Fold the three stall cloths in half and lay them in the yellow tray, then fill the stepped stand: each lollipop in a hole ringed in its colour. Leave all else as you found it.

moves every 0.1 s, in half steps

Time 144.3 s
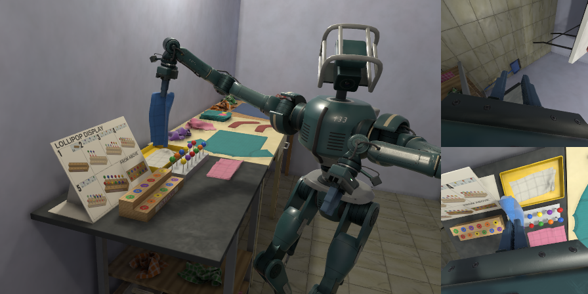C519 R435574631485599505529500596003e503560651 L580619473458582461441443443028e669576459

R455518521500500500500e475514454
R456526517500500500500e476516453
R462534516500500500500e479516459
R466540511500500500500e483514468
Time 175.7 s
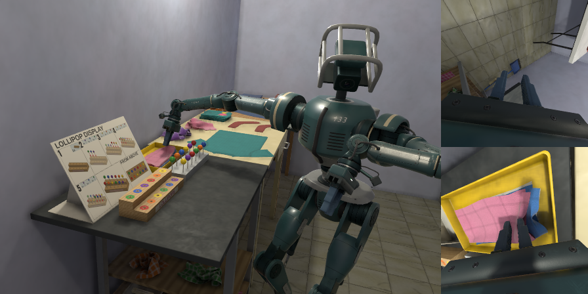C519 R432650683475593472528534590013e514582671 L580619473458582461441443443028e669576459

R505496512
R501496510500500500515
R503494511
R504494509500500500511
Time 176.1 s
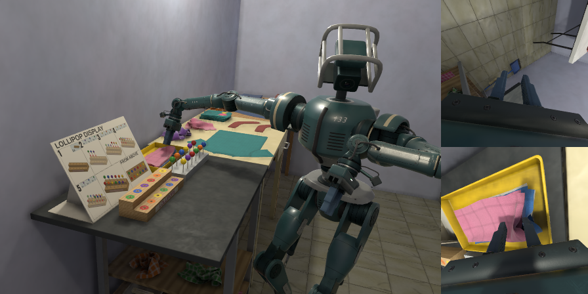C519 R433648686476593472528534590036e514582671 L580619473458582461441443443028e669576459

R503494511
R503492511
R502492508
R502490508
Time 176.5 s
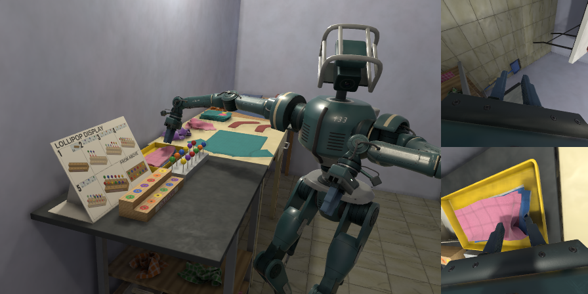C519 R434647688476593473528534590042e514582671 L580619473458582461441443443028e669576459

hold
R502498501
hold
hold
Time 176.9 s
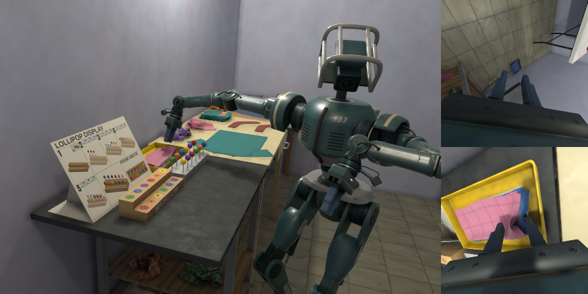C519 R434646688476593473528534590042e514581671 L580619473458582461441443443028e669576459

R500490500
R500480500502500501500
R501470494509498496500
R504468489517498493500
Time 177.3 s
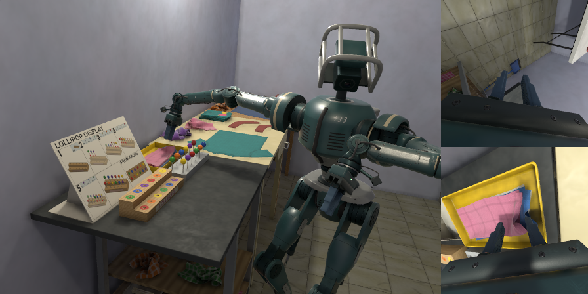C519 R434641687477595477528529591042e515577672 L580619473458582461441443443028e669576459

R503472486520500493500
R505478487520500493500
R502486488515498494500
R500490491509498496500
